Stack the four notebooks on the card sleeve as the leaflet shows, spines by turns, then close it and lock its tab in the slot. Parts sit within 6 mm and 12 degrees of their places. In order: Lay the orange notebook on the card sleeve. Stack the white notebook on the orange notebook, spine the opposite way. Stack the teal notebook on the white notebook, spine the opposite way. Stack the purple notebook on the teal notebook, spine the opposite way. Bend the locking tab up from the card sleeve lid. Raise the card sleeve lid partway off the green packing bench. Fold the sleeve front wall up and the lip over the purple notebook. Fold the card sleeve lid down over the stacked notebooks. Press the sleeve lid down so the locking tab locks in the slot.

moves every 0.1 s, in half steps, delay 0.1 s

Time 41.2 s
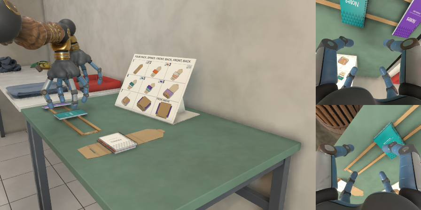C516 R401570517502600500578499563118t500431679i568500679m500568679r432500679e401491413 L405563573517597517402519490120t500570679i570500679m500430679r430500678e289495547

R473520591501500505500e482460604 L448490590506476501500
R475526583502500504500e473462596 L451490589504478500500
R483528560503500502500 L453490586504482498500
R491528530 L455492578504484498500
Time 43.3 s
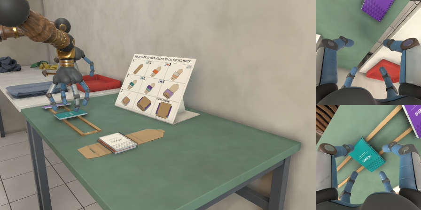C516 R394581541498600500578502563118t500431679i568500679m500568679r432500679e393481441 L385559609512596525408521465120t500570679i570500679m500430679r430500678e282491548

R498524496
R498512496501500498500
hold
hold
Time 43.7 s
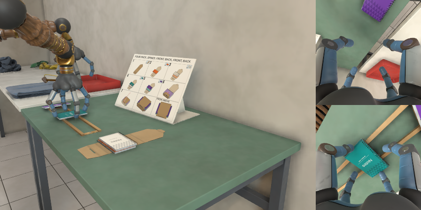C516 R394587541498600502578500563118t500431679i568500679m500568679r432500679e391483441 L385559609512596525408521465120t500570679i570500679m500430679r430500678e282491548

Rt500503500i497500500m500497500r503500500
R498500499t500508500i492500500m500492500r508500500
Rt500504500i498500500m500498500r502500500
Rt500506499i493500499m500491499r507500499
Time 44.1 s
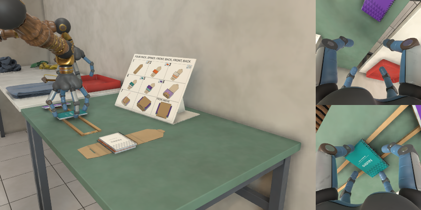C516 R394587541499600502578500563114t500433679i564500679m500567679r436500679e391483441 L386559609512596525408521465120t500570679i570500679m500430679r430500678e282491548

Rt500512498i486500497m500483497r514500497
Rt500515497i481500496m500478496r519500496
R498500496t500513498i485500497m500480497r515500497
R498486496
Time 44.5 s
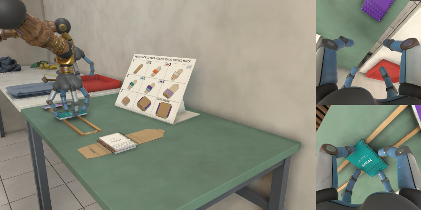C516 R394587541499600502578500563107t500437678i549500676m500563678r451500676e391483441 L386559609512596525408521465120t500570679i570500679m500430679r430500678e282491548

R498470496498500499500i497500500r503500500
R499458497m500480496
R498458499497500498500
R498472499e511486509
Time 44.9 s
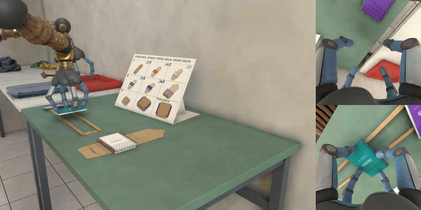C516 R394580541499600501578500563106t500437679i544500675m500563679r456500675e393483439 L386559609512596525408521465120t500570679i570500679m500430679r430500678e282491548

hold
hold
hold
R506474487500496500500
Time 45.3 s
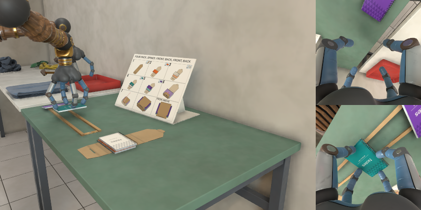C516 R394578541500600500578500563106t500437679i544500675m500563679r456500675e394481440 L386559609512596525408521465120t500570679i570500679m500430679r430500678e282492548

R517452475503492499500t500512498i501500500m500481496r499500500
R530456458507482497500
R541472440510474495500
R544484438515472490500e530526404
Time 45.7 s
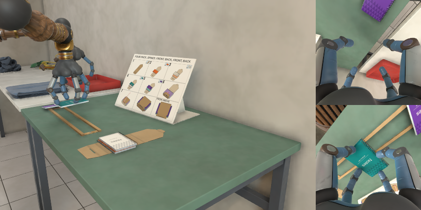C516 R399570535502600504571496571106t500437679i545500675m500563679r455500675e399484431 L386559609512596525408521465120t500570679i570500679m500430679r430500678e282492548

R542490442516472489500e524524407
R538492446515472486500e514520411
R535496446514474485500e510518415
R537498447512474484500e511512420
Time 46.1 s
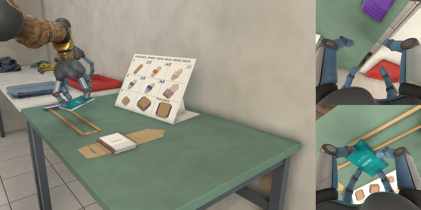C516 R409568523509598518553480583106t500437679i545500675m500563679r455500675e404490408 L386559609512596525408520465120t500570679i570500679m500430679r430500678e282492548

R539498447509472482500e512504426
R540498445504472481500e517494433
R540498445500470484500e525486440
R541498443494470487500e532476451
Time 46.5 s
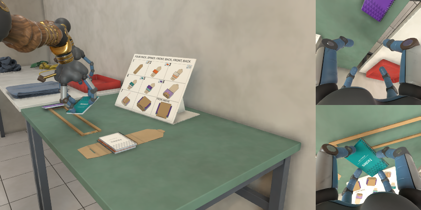C516 R418568511517595527530469590106t500437679i545500675m500563679r455500675e407491390 L385559609512596525408521465120t500570679i570500679m500430679r430500678e282491548

R544498443491470488500e538468460
R543500444490468489500
R543500444490470489500
R543498444487470490500
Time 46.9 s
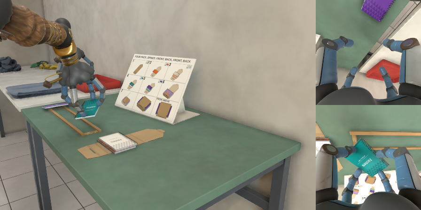C516 R428568499520595526504473596106t500437679i545500675m500563679r455500675e414485379 L386559609512596525408520465120t500570679i570500679m500430679r430500678e282491548

R542496446486470492500
R542496446483470497500
R542498446481470500500e546446490
R542500450481472505500e543446498
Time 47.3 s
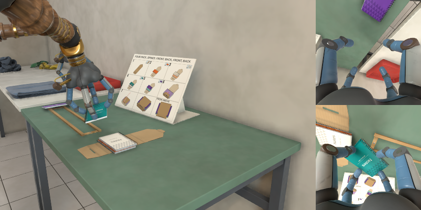C516 R437568488520596521482483597106t500437679i545500675m500563679r455500675e422476372 L386559609512596525408521465120t500570679i570500679m500430679r430500678e282491548

R541500452481474507500e537452504
R541502452480474509500
R540502449481474512500
R542506446485472514500
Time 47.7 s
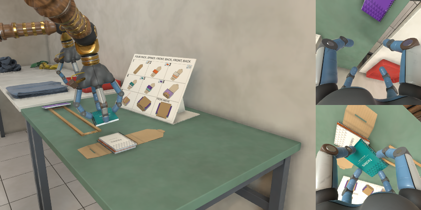C516 R447569475510599509460496591106t500437679i545500675m500563679r455500675e431465371 L386559609512596525408521465120t500570679i570500679m500430679r430500678e282492548

R545512445487472513500
R544524447489474510500
R538534453494478506500
R521536469496488502500
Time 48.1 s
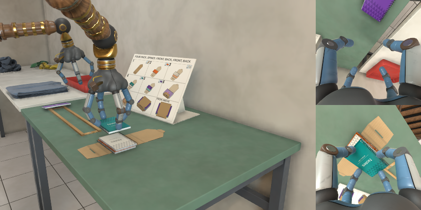C516 R456572465501600501444499583106t500437679i545500675m500563679r455500675e434459371 L386559609512596525408521465120t500570679i570500679m500430679r430500678e282492548

R506530487
R497516498
hold
R499498497
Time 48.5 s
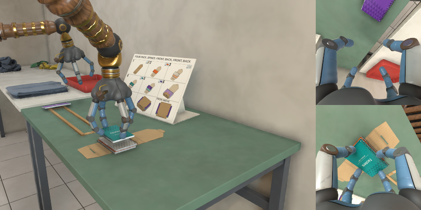C516 R459579461499600500439500579106t500437679i545500675m500563679r455500675e433462371 L386559609512596525408521465120t500570679i570500679m500430679r430500678e282492548

hold
R499500497e503496507
R499514497501498498500e500502507
R500528496e494512510
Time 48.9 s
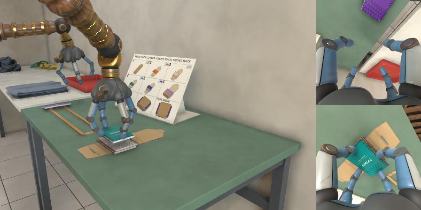C516 R459580461500600500439500579106t500437679i545500675m500563679r455500675e433461372 L386559609512596525408521465120t500570679i570500679m500430679r430500678e282491548

R499526497
R499516497
R497508498t500508498i505500501m500487497r494500501
Rt500499500i516500503m500498499r484500503
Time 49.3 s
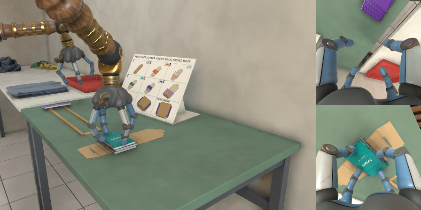C516 R459585460500600500438500579106t500437679i545500676m500563679r455500675e432463373 L386559609512596525408520465120t500570679i570500679m500430679r430500678e282491548

Rt500494500i523500503m500506500r477500503
Rt500493500i519500502m500508500r481500502
hold
Rm500503500
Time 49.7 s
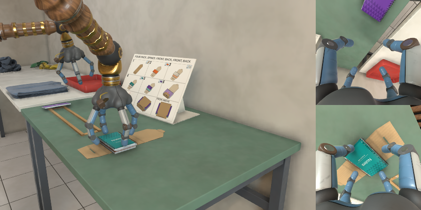C516 R459585460500600500439500579118t500431679i567500679m500568679r433500679e432464373 L385559609512596525408521465120t500570679i570500679m500430679r430500678e282492548

Ri502500500
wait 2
R501476494501502498500 L483508482498500499500t500497500i496500500m500504500r503500500
R505452489501508498500 L467520466496498500500t500494500i491500500m500509500r508500500
R508448479503518495500 L455526454487492499500t500499500i499500500m500501500r501500500
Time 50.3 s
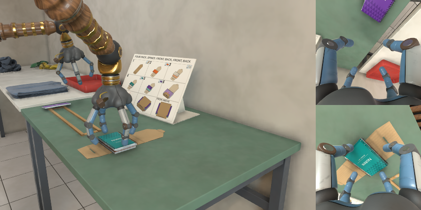C516 R459583460501600500439500579121t500430678i569500679m500570679r431500679e432463372 L384560608512596525408520465119t500569679i569500679m500431679r431500678e281491546

R511458470506526490500 L449530448476486497500
R517468464507530488500e494492445 L449532448471484499500m500496500
R517474464508532486500e490496447 L452532452469482500500
R517478464510532487500 L456534457469484500500
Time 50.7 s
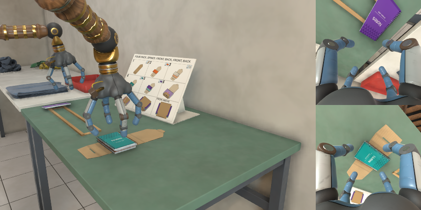C516 R463574454508600503455501589121t500430678i569500679m500570679r431500679e432460360 L374567597512599511412516454116t500568679i567500679m500432679r432500678e275491539

R516482465509530489500 L458534458471486501500i501500500
R517484464508530491500 L458534458473488502500
R518484462510532492500 L461534460477490503500
R519484460509534494500 L473528472487494502500
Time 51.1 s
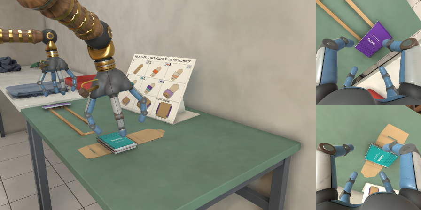C516 R467569447518598507477497597121t500430678i570500679m500570679r431500679e427462349 L364575587511599491418504442117t500568679i568500679m500432679r432500678e272491533

R518486462508534495500 L484522483
R520486463507532497500
R521486461507532497500e482508472 L497502498
R521488461507534500500e481508474
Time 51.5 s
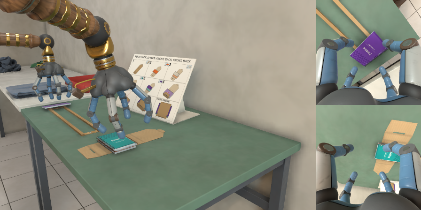C516 R472566438524597508503491600121t500430678i570500679m500570679r431500679e421465340 L361580583511598486420500440117t500568679i568500679m500432679r432500678e272492531

R521488461507534500500e477512477
R519488460507532497500e476512478
R520488459507532497500
R522488455509534496500
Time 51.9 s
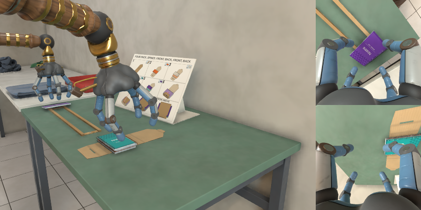C516 R477564431526596507526486596121t500430678i570500679m500570679r431500679e416468334 L360580583510598486420500440117t500568679i568500679m500432679r432500678e272492531

R525488454509532496500
R526486453508528495500
R526486450509526494500
R520488459
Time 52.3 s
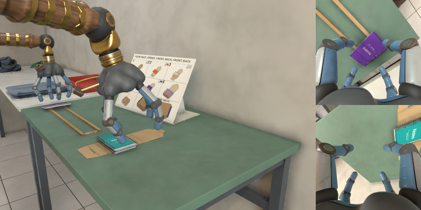C516 R483561420530595506550479584121t500430678i570500679m500570679r431500679e409471329 L360580583510598486420500440117t500568679i568500679m500432679r432500678e272491531

R516492470501504498500
R510496483
hold
R497498501
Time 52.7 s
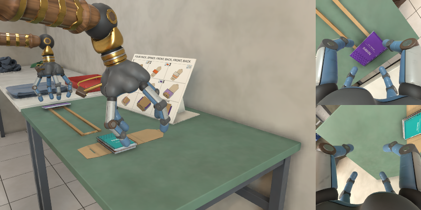C516 R487559413533594506556476579121t500430678i570500679m500570679r431500679e406471325 L360580583510598486420500440117t500568679i568500679m500432679r432500678e272491531

Re505494499
hold
hold
hold
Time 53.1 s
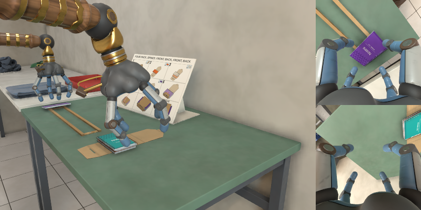C516 R487559413533594506556476580121t500430678i570500679m500570679r431500679e407470325 L360580583510598486420500440117t500568679i568500679m500432679r432500678e272492531

hold
L499500502
hold
hold
L498500499
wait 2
L500518496501500498500
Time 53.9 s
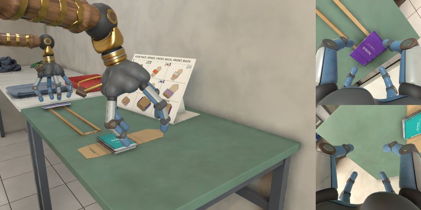C516 R487559413533594506556476580121t500430678i570500679m500570679r431500679e407470325 L360581583510598486420500440117t500568679i568500679m500432679r432500678e272492531

L502536492
L501534494503502499500
L500524496
L499512497501500498500
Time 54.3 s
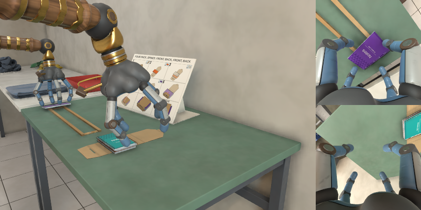C516 R487559413533594506556476580121t500430678i570500679m500570679r431500679e407470325 L361586582511598486419501441117t500568679i568500679m500432679r432500678e273493530

hold
Lt500494500i494500500m500506500r506500501
Lt500489500i489500500m500511500r511500501
Lt500497500i496500500m500504500r504500501
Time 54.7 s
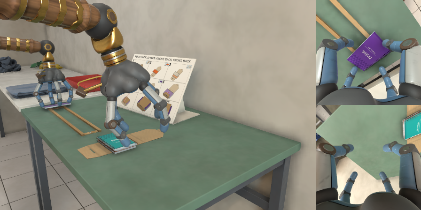C516 R487559413533594506556476580121t500430678i570500679m500570679r431500679e407470325 L361588582511599488419501441115t500567679i567500679m500433679r433500678e273493530

Lt500493499i490500499m500510499r510500499
Lt500489498i486500497m500517497r514500497
Lt500487497i484500496m500519496r516500496
L499498497500500500500r511500498
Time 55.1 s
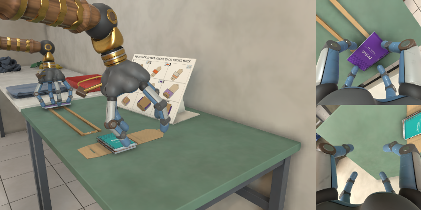C516 R487559413533594506556476580121t500430678i570500679m500570679r431500679e407470325 L361588582511599487419501441106t500563679i558500678m500437679r442500678e273493530

L499486497505500503500i496500499e494494506
L498476499510498506500r501500500
L499472497514498511500
L502472497515500514500
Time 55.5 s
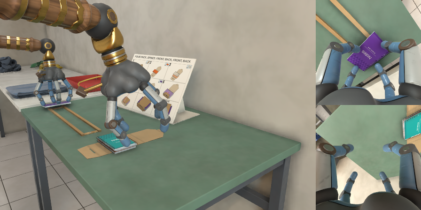C516 R487559413533594506556476580121t500430678i570500679m500570679r431500679e407470325 L361585582508599491420501441106t500563679i545500675m500437679r456500675e272492530

L501470498512500512500
L499476497508500507500
L498488499
hold
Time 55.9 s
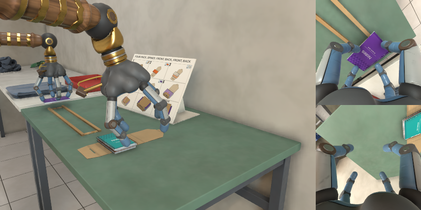C516 R487559413533594506556476580121t500430678i570500679m500570679r431500679e407470325 L361579582500600500420500440106t500563679i545500675m500437679r455500675e272492531

hold
hold
L506474490500502500500
L516452477501506498500
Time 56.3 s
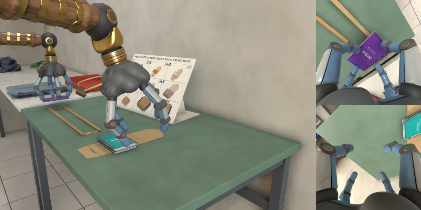C516 R487559413533594506556476580121t500430678i570500679m500570679r431500679e407470325 L361579582500600500420500440106t500563679i545500675m500437679r455500675e272492531

L535454453507514497500
L550466432512522496500
L559478421515524490500e494494506
L562486421516526489500
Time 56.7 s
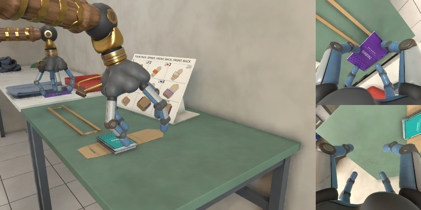C516 R487559413533594506556476580121t500430678i570500679m500570679r431500679e407470325 L367571575502600504415503447106t500563679i545500675m500437679r455500675e271491531

L561492422512528488500
L560496424509528489500
L559498426504528493500
L559498426498528496500
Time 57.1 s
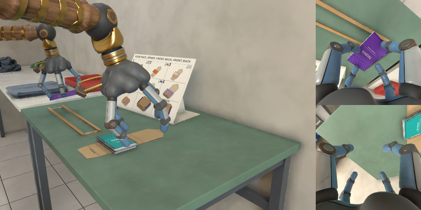C516 R487559413533594506556476580121t500430678i570500679m500570679r431500679e407470325 L383568556512598514406516469106t500563679i545500675m500437679r455500675e271491533

L558500428499528495500e540518519
L555500433501528494500e535514519
L558498428500530496500e546522514
L563498423498532496500e558528509
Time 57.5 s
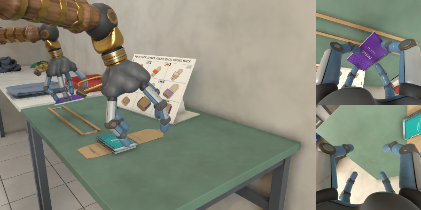C516 R487559413533594506556476580121t500430678i570500679m500570679r431500679e407470325 L397568540518598511402520491106t500563679i545500675m500437679r455500675e280495536

L565498420498532496500e565532504
L564498422498532499500e571534499
L564500422500534500500
L564498422501534498500
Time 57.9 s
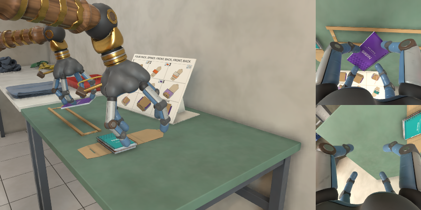C516 R487559413533594506556476580121t500430678i570500679m500570679r431500679e407470325 L411568522522597505403521515106t500563679i545500675m500437679r455500675e293501538

L564498422499532497500
L564498422500532496500
L564498422502532497500
L564498422502530497500
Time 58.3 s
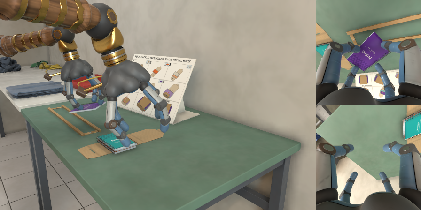C516 R487559413533594506556476580121t500430678i570500679m500570679r431500679e407470325 L426568504524597500411522540106t500563679i545500675m500437679r455500675e309508533

L567498421502530501500
L565498423502530508500
L562500428505526515500
L557502434506522518500
